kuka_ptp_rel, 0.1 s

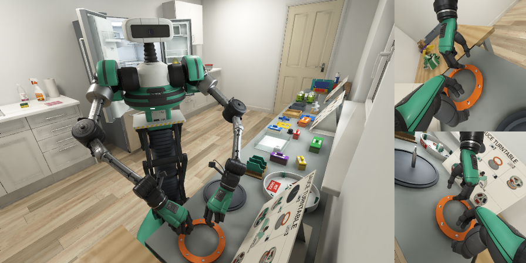R joints 56 19 -81 60 78 -37 -26, 534 -6 51, 0 -1 -100, 52 86 -1, 36, tips 15 21 124, 24 72 125, 6 72 125, -10 41 66, -21 39 60. L joints 49 34 -69 65 87 -44 -46, 530 136 49, -1 1 -100, -49 87 2, 36, tips 15 -21 124, 24 -73 125, 6 -72 125, -10 -40 66, -22 -39 60. Torso joints 398. Base. Camera 1007 -52 674, -87 24 -43, 28 96 -4

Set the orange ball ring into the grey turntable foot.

R: PTP_REL {A1 -0.56, A2 -0.71, A3 0.03, A4 -1.08, A5 0.02, A6 0.53, A7 -0.61}
R: GRIP(35.6)
L: PTP_REL {A1 -0.31, A2 -0.72, A3 0.06, A4 -1.12, A5 0.02, A6 0.44, A7 -0.46}
L: GRIP(36.2)
